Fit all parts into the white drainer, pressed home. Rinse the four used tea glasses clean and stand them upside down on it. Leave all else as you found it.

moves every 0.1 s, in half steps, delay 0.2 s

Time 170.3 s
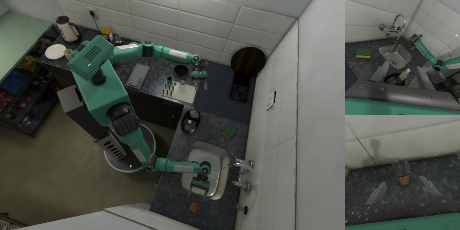C565 R553820250479558421403499526086e474806304 L562765424517535408409469472069e463746499

R484536454
R484532457
R487528460
R487524463
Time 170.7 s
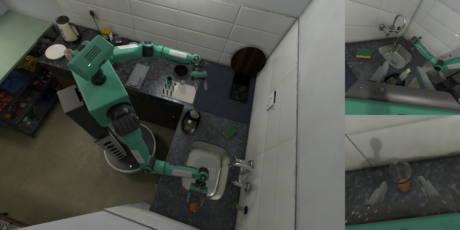C565 R550829240478558421403499526081e471806302 L562765424517535408409469472069e463746499

R489520470501500498460
R493510484501500498460
R495500496498498499460
R497496500498498499490
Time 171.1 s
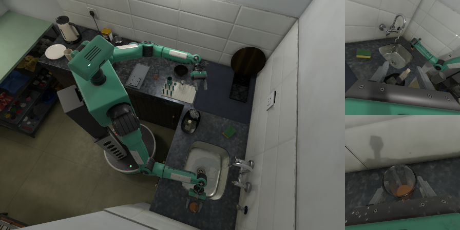C565 R548834233478558422403499526062e469805299 L562765424517535408409469472069e463746499

R497498500500500500490
R497498500500500500490
R497492500
R497470500
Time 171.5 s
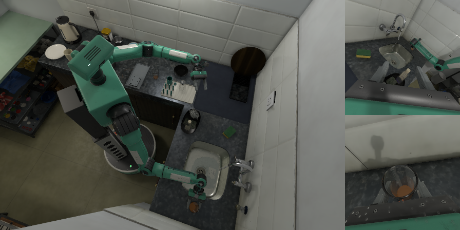C565 R548834233479558421403500526059e469805299 L562765424517535408409469472069e463746499

R497444503
R499418510
R503404521
R512408542500490500500
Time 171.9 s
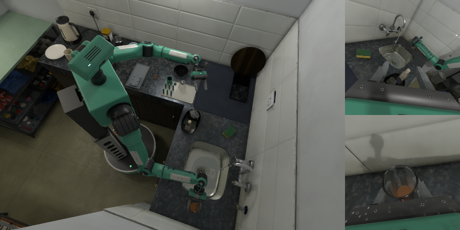C565 R548826233479558421403500525059e469805297 L562765424517535408409469472069e463746499

R523422562500478500500
R530440578500470500500
R532456588500464500500e495508515
R534466595498460499500
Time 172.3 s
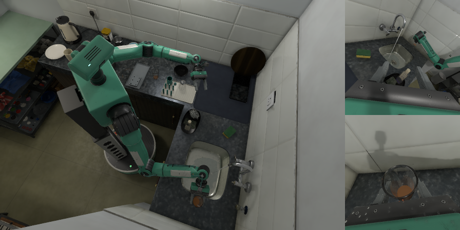C565 R552808244488558419401500514059e470804296 L562765424517535408409469472069e463746499

R536472596498460499500
R537476598500458500500
R539476599500458500500
R539474599500458500500
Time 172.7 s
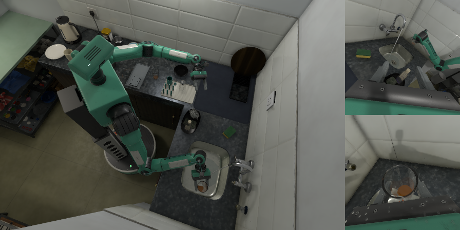C565 R560801265513558419401500484059e468805298 L562765424517535408409469472069e463746499

R538472601501458498500
R536472599501458498500
R536474602500458500500e519500511
R536474602500458500500e524500515
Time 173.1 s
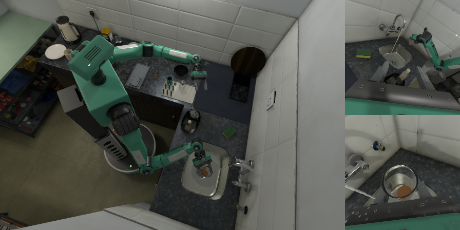C565 R569796287538558428411500454059e469806299 L562765424517535408409469472069e463746499

R537472605501456498500
R536474602501458498500
R533474600500460500500
R526478583500466500500
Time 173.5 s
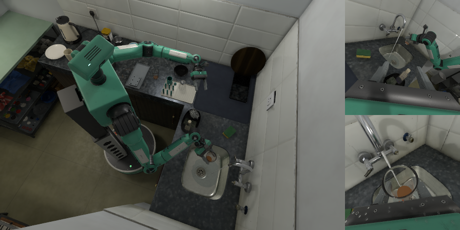C565 R577791310559558444431500428059e474805301 L562765424517535408409469472069e463746499

R520482562501474498500
R510488532501486498500
R501494511
hold
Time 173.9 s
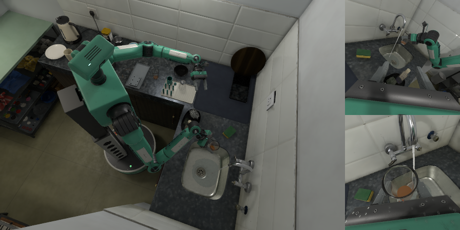C565 R583787326570558458449500414059e480804303 L562765424517535408409469472069e463746499

hold
R499526489516506490500e467516514
R504558480535512480500e435530524
R506574474546516474500e423532526
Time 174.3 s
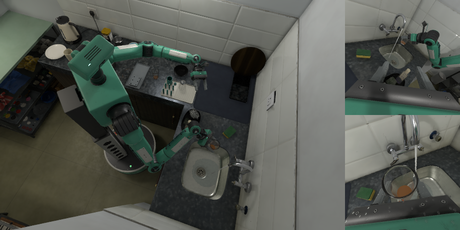C565 R583787326570558459449500414059e480804303 L562765424517535408409469472069e463746499

R506580471550518472500e420528529
R508584470552518470500e423524534
R508582470552518470500e431520541
R506580471550518472500e442516543
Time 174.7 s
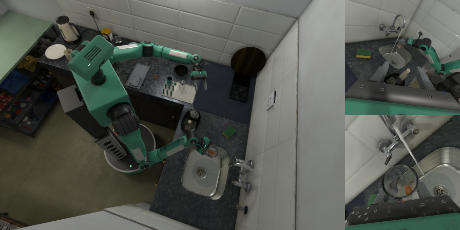C565 R586805320577556471443541429059e464810308 L562765424517535408409470472069e463746499

R506580471550518472500e454514545
R506580468552518470500e463512547
R506574471553518472500e475508547
R506548481553520472500
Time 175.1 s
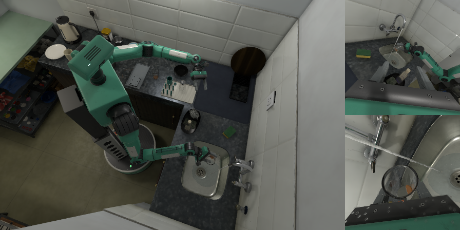C565 R588823314585548480448575459059e451814317 L562765424517535408409469472069e463746499

R503520490552520473500
R504504495553520475500
R504494498553522475500
R503494497551522475500
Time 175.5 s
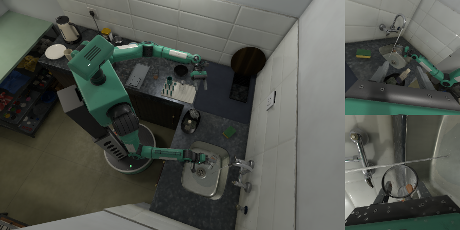C565 R589832309592537485463593501059e447815327 L562765424517535408409469472069e463746499

R503494497548520475500
R503496497541516480500
R501494498533514483500
R498496499519508490500
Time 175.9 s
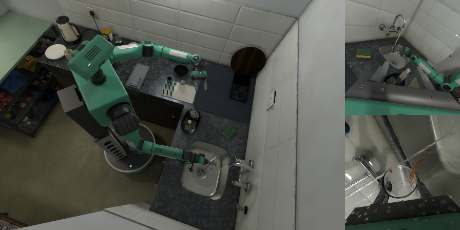C565 R591832309595526482483590540059e448816338 L562765424517535408409469472069e463746499

R497496500504502498500
R494502500488496505500
R495508503474490512500
R495516503462484517500
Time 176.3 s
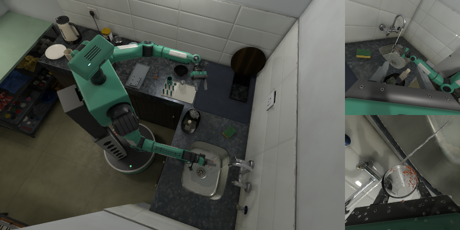C565 R591832308595523480490586550059e449816342 L562765424517535408409469472069e463746499

R493520502455480522500e497500458
R490524502451480524500e498500456
R490522502449480525500e501498456
R490522502449480525500e502496457
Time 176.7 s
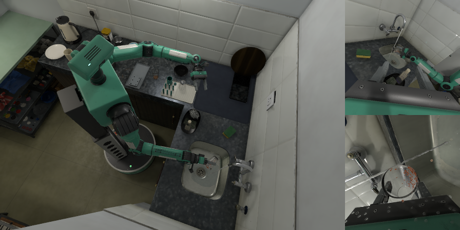C565 R590836309594531484472594520059e447816335 L562765424517535408409469472069e463746499

R492520501451480524500e505496457
R492524501451478524500e506494456
R493524499451478521500e509492452
R497528492450476518500e513490448
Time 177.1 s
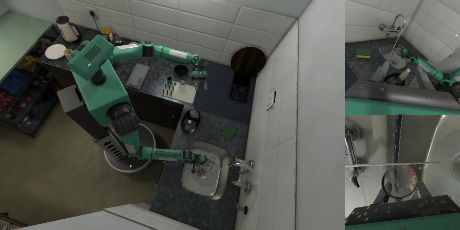C565 R589842309589543483455586479059e447815325 L562765424517535408409469472069e463746499

R499532489450474518500e518488442
R500532487450474518500
R500532484452474517500
R502530486452474517500
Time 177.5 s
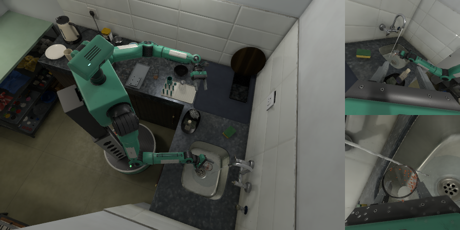C565 R588848308586548482451567444059e449813313 L562765424517535408409469472069e463746499

R505530485453474518500
R526526482461478514500
R548520478472484511500
R566510475485492505500e580486495
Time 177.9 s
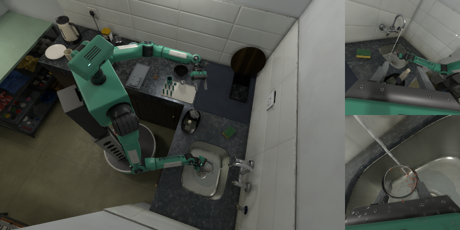C565 R590857304582553480460530414059e454809301 L562765424517535408409470472069e463746499

R569502478
R542498488500500500500
hold
hold
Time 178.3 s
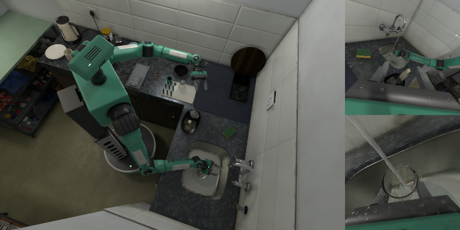C565 R604860299582554479464520409059e469805298 L562765424517535408409469472069e463746499

hold
hold
hold
R499496502
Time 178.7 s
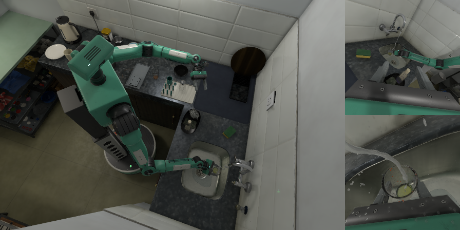C565 R604860299582554479464520409059e471805298 L562765424517535408409470472069e463746499

R499496502
hold
hold
hold
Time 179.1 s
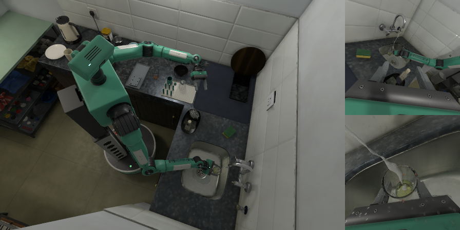C565 R605860299582554479464520409059e471805298 L562765424517535408409469472069e463746499

R499496502
hold
hold
hold
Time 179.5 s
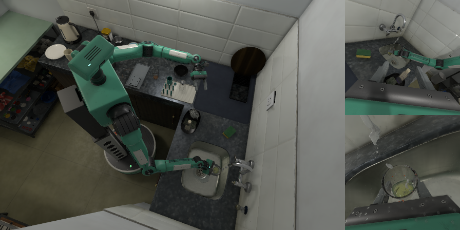C565 R605860299582554479464520409059e471805299 L562765424517535408409469472069e463746499

hold
Re513488479
R497494500e522472456
R497494500e527464447
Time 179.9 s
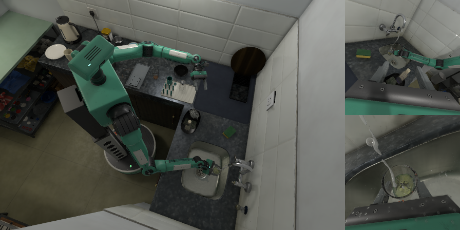C565 R605860299582554479463520409059e471805299 L562765424517535408409469472069e463746499

Re531462448
Re536460452
R499494502e539456454
Re542454460
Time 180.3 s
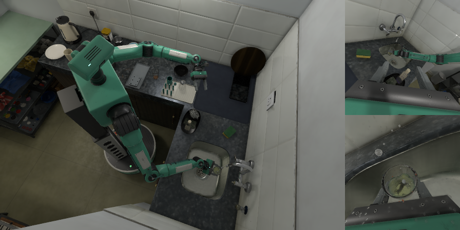C565 R605860299582554479463520409059e475798288 L562765424517535408409469472069e463746499

Re532468475
hold
hold
hold
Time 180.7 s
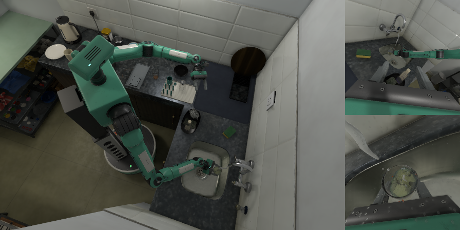C565 R605860299582554479464520409059e482789279 L562765424517535408409469472069e463746499

R497496500498500499500
hold
hold
hold
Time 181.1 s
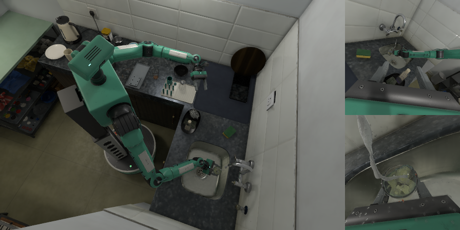C565 R605860299582554479464520409059e482789279 L562765424517535408409469472069e463746499

hold
hold
hold
hold
